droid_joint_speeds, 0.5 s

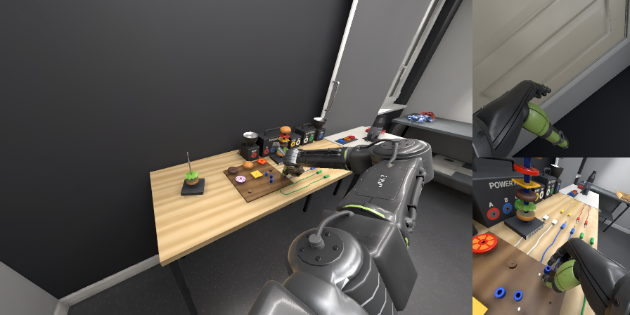R joints 54 106 -81 95 49 -54 124, 297 -732 26, 35 -10 -93, -23 -97 2, 11, tips 15 26 124, 16 61 126, 6 43 74, -10 40 66, -21 39 60. L joints 60 30 -9 140 -4 -102 109, 453 288 475, 96 -25 12, -23 -96 -16, 96, tips 15 12 123, 21 -106 124, 4 -106 125, -13 -107 122, -28 -104 102. Torso joints 378. Base. Head -50 31. Camera 78 -71 520, 55 -66 -52, -77 -64 0

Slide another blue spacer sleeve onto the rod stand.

[0.00, 0.00, 0.00, 0.00, 0.00, 0.00, 0.00, 1.00, 0.000, 0.008, 0.000, 0.001, -0.014, -0.001, 0.000, 0.000, 0.000, 0.000, 0.000, 0.000, 0.000, 0.000, 0.000, 0.00, 0.00, 0.00, 0.00, 0.00, 0.00, 0.00, 0.00, 0.000, 0.000, 0.000, 0.000, 0.000, 0.000, 0.000, 0.000, 0.000, 0.000, 0.000, 0.000, 0.000, 0.000, 0.000, 0.000, 0.000, 0.000, 0.000, 0.00, 0.00]
